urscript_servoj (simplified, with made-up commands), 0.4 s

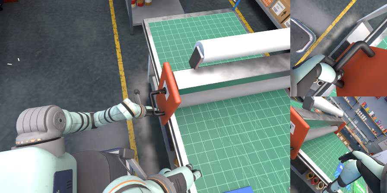R joints 134 42 -82 108 -119 102 -117, 404 38 1206, 0 0 -100, 100 0 0, 81, tips 13 -10 103, 18 89 104, 3 90 105. L joints 11 13 3 135 55 -127 -126, 454 285 938, 97 1 -26, 26 0 97, 0, tips 14 -41 101, 18 -45 105, 4 -36 101. Torso joints 258. Camera 338 92 1606, 9 38 -92, 98 -19 1
right: servoj([2.3396, 0.7279, -1.4373, 1.8795, -2.0693, 1.7854, -2.0357])
right: rq_move(0)
right: set_thumb([0.013, -0.010, 0.103])
right: set_index([0.018, 0.089, 0.104])
right: set_middle([0.003, 0.090, 0.105])
left: servoj([0.1908, 0.2252, 0.0609, 2.3647, 0.9656, -2.2167, -2.1979])
left: rq_move(255)
left: set_thumb([0.014, -0.041, 0.101])
left: set_index([0.018, -0.045, 0.105])
left: set_middle([0.004, -0.036, 0.101])
set_torso([0.258])

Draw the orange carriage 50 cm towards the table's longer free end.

right: servoj([2.3381, 0.7347, -1.4357, 1.8883, -2.0699, 1.7846, -2.0321])
left: servoj([0.2900, 0.2043, -0.3253, 2.3513, 0.8232, -2.3241, -1.8442])
left: set_thumb([0.018, -0.069, 0.082])
left: set_index([0.016, -0.019, 0.090])
left: set_middle([0.004, -0.031, 0.098])
